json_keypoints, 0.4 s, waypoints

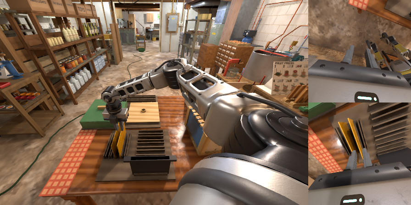R 520 -229 185, 0 0 -100, -76 -65 0, 18. L 410 191 329, 0 0 -100, -63 -77 0, 34. Base. Head -46 36. Camera 101 -63 645, 57 -58 -58, -72 -70 0
{"right": {"points": [520.2, -229.5, 304.5, 534.1, -217.0, 184.5, 505.3, -241.4, 184.6]}, "left": {"points": [409.9, 190.8, 448.9, 393.0, 169.8, 328.9, 427.0, 211.4, 328.9]}, "base": [0.0, 0.0, 0.000], "head": [-0.800, 0.620]}

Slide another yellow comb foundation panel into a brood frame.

{"right": {"points": [539.4, -202.8, 298.1, 552.4, -188.8, 178.2, 525.8, -215.6, 178.1]}, "left": {"points": [409.8, 190.8, 448.9, 392.9, 169.8, 329.0, 426.9, 211.3, 328.9]}}
